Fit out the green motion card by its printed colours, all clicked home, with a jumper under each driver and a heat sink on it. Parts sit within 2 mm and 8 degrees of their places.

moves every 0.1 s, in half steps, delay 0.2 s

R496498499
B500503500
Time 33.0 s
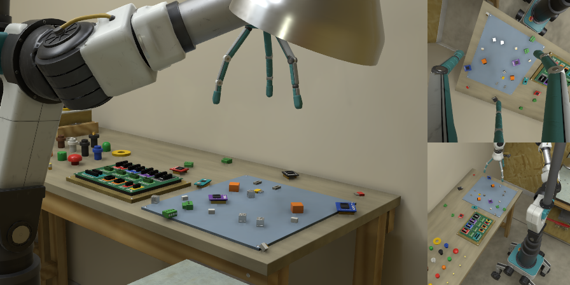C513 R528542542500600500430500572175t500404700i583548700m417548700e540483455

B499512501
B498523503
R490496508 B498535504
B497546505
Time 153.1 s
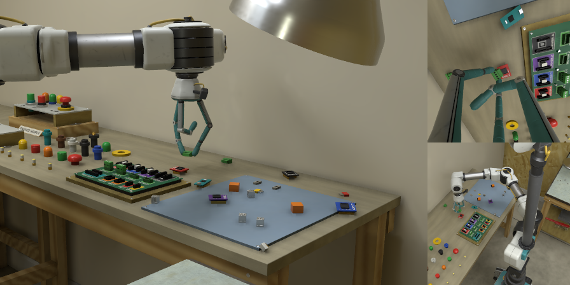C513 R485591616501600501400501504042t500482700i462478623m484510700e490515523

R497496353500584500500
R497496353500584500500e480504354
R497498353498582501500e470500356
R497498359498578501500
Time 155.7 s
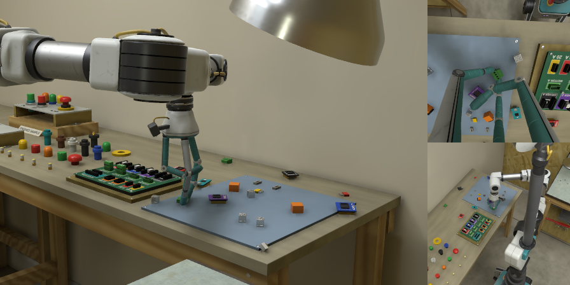C513 R485602555501600500465501594042t500482700i462478623m484510700e478520467

Rt500494499
Rt500494500m496503500
Rt500497501m499500500
hold
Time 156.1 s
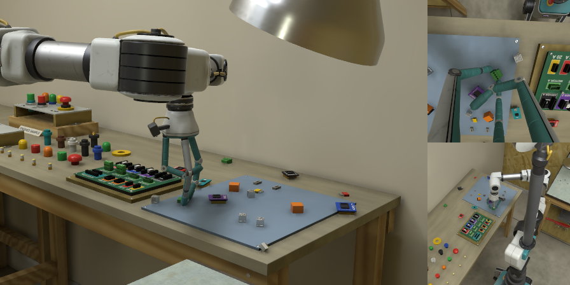C513 R485602555501600500465501594051t500475699i462478623m477514700e478520467

Rt500501500
Rm501499500
Rt500501500
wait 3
R498494501500496500500
R498492501501490502500
R500482500503472508500
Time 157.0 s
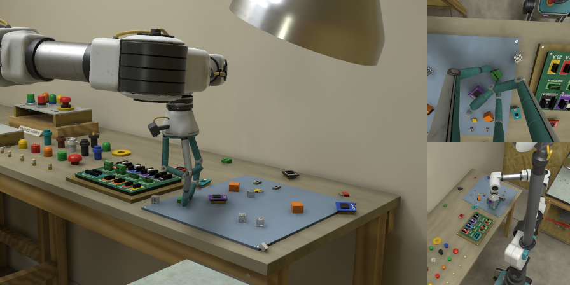C513 R485602555501600500465501594052t500473700i462478623m477513700e478520467

R502472499504452511500
R506464498506428517500
R508460499509412520500
R508462499514404523500
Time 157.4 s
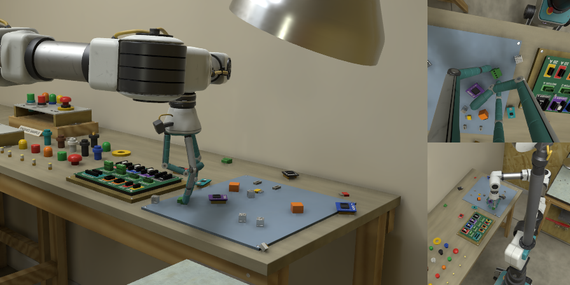C513 R485599555496600501447497585052t500473700i462478623m477513700e477519466

R508468499518402521500
R508480497523402522500
R508492499526402520500
R508500499530402519500
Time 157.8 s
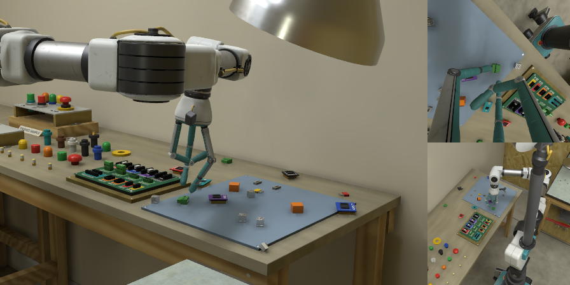C513 R486593555481598503410482541052t500473700i462478623m477513700e477520467

R508504499534404518500e505504507
R508506497536406519500e506502511
R508508499540406518500e507504513
R508508499545408518500e507508514
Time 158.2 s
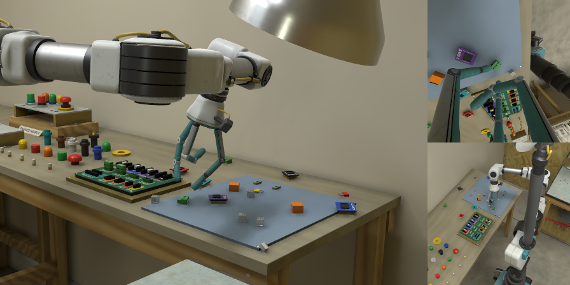C513 R487593555466594506408468479052t500473700i462478623m477513700e478520468

R508510497548410517500e508512516
R508508497552412515500e508510516
R506510498557414516500
R506510500558416515500
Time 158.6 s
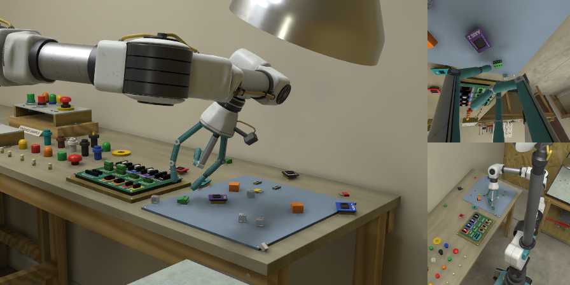C513 R488594555452587508439473426052t500473700i462478623m477513700e480522471

R506510500560418515500
R506508500562424512500
R506508498560432513500
R506506498550444510500
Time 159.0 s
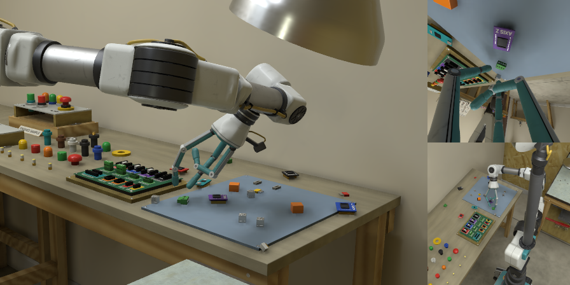C513 R489596555439579510486502401052t500473700i462478623m477513700e482525476

R502504499541458507500
R500500500527474503500
R497500499515486501500
hold
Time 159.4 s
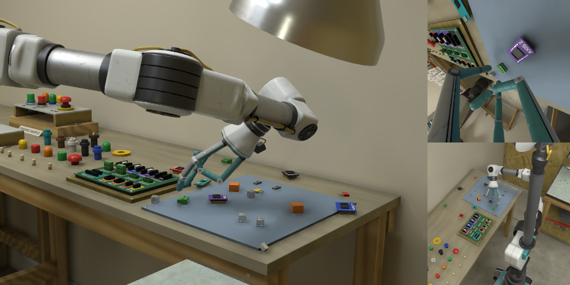C513 R489597555431572511517531407052t500473700i462478623m477513700e483527478

hold
hold
hold
hold
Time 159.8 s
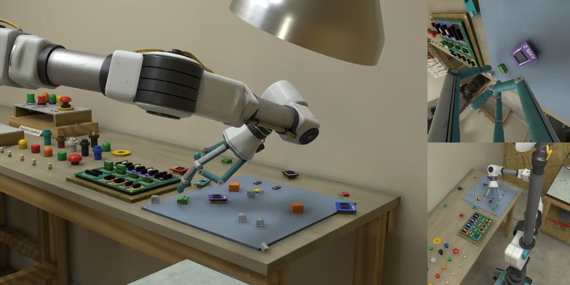C513 R489597555431571512521535409052t500473700i462478623m477513700e483527478

R499500498
R501506497
R501518497
R500526500
R498528501
R498524501
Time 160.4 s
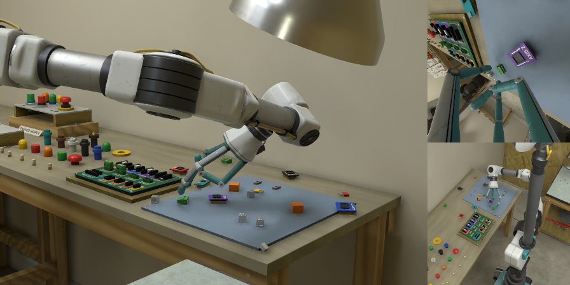C513 R490599554431571511521535409052t500473700i462478623m477513700e483528479

R497516499
R497508499500500500500
hold
hold
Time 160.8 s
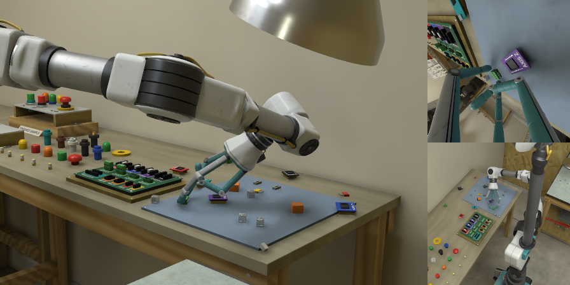C513 R490604554430571511521535409052t500473700i462478623m477513700e483530480

hold
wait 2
Rt500508500m508496500
hold
Rt500507500
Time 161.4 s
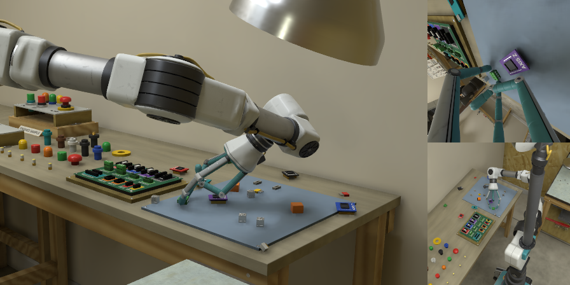C513 R490604554430571511521535409049t500476700i462478623m479512700e483530480

Rt500504499m503497499
Rt500506499m505496498
Rt500507498m507494497
Rt500508498m508492497
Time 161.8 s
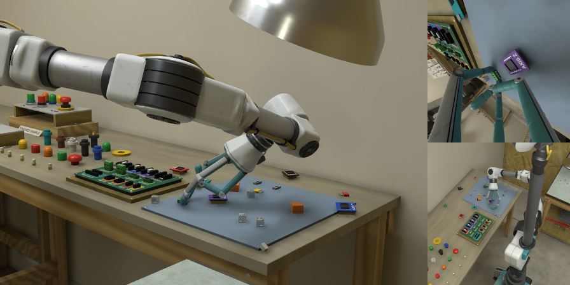C513 R490604554430571511521535409043t500481700i462478623m483511700e483530480

Rm508491496
Rt500508497m509489496
hold
hold
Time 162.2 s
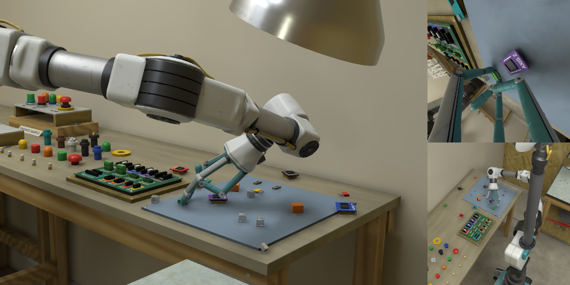C513 R490604554430571511521535409042t500482700i462478623m484511700e483530480

hold
R496496501
R496492501
R496484499
R497476499
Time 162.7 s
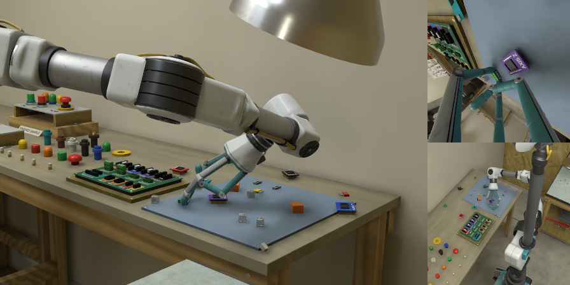C513 R490604554430571511521535409041t500482699i462478623m484511700e483530480

R497472499
R498474501
R496480501
hold
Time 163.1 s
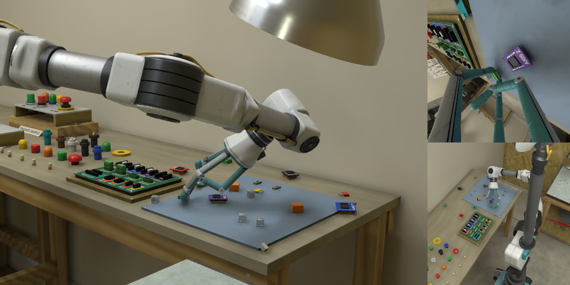C513 R490600554430571512521535409041t500482699i462478623m484511700e483529479

hold
R497496499
hold
hold
hold
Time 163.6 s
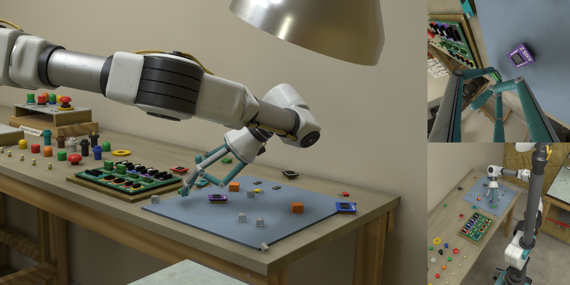C513 R490598554430571511521535409041t500482699i462478623m484511700e483528479

R494496502496502501500
R490494508490506501500
R481490517475516500500
R472486529458526500500
R462482541440536498500e515488541
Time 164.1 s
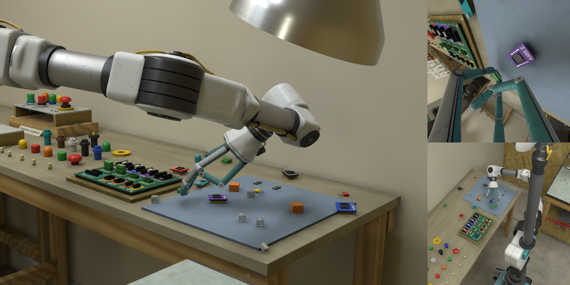C513 R489598555430571510517530406041t500482699i462478623m484511700e483528480

R452480549427544496500
R447478555421550492500
R445478555418552489500
R445478555419554486500
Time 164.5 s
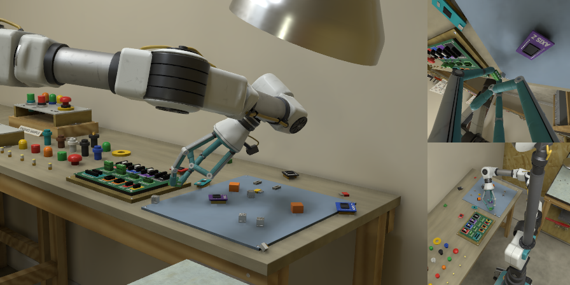C513 R482595563432573497492489401041t500482699i462478623m484511700e486526488

R443478556417554483500
R443478556420554477500e513480585
R445478555421554475500e510476590
R445478555422554470500
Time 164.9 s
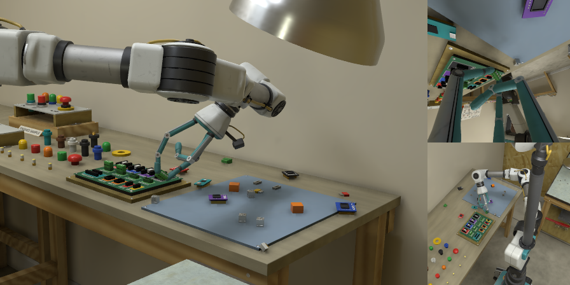C513 R473592572436574481459446426041t500482699i462478623m484511700e489523502

R445478555423554468500
R443478556425554463500
R445480555427552460500
R447484553432550458500
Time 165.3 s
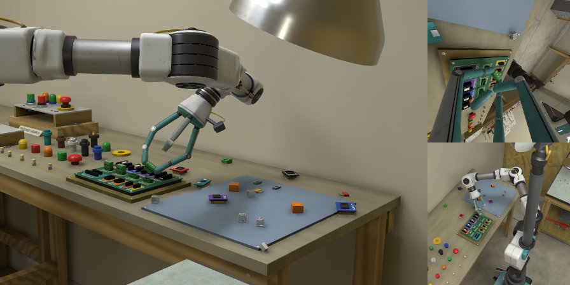C513 R464588581441573466431432475041t500482699i462478623m484511700e490519519

R452488549437546461500
R458494538449538465500e483480578
R468502528462528471500
R479516518476518481500
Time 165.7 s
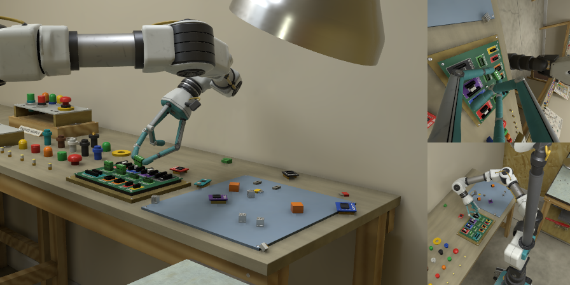C513 R456586589447570453416451521041t500482699i462478623m484511700e488515536

R486530509488510489500
R495530504
R496522501499502498500
R497510499
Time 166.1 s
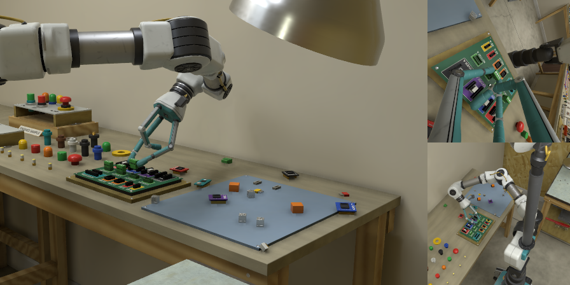C513 R454590591449569449414461533041t500482699i462478623m484511700e486515542

hold
hold
hold
hold
hold
